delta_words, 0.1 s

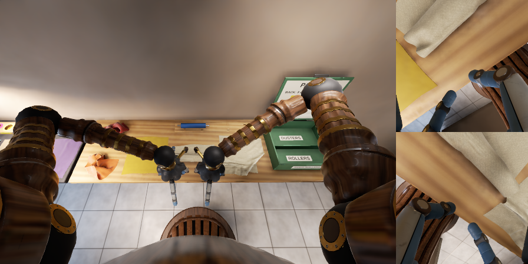R 60 815 269, 0 100 9, 99 1 -11, 40, tips 0 -30 179, 146 0 158, 0 30 179, -146 0 158. L -126 815 270, 0 100 9, 99 -1 10, 40, tips 0 30 179, 146 0 158, 0 -29 179, -146 0 157. Base. Head 0 56. Camera 872, 0 83 56, 100 0 0

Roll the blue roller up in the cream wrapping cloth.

R down 6 tipaway 0 open 1t500500500i500500500m500500500r500500500 L down 6 tipaway 0 open 1i500500500m500501500r500500501 B500500500
